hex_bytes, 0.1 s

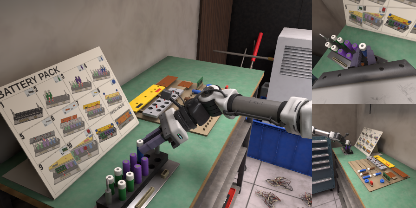R -33 477 682, -82 57 -10, -12 0 99, 17. Base. Camera 557, 0 45 89, 100 0 0

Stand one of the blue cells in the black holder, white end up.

7F17FF803800800800EB6800800800
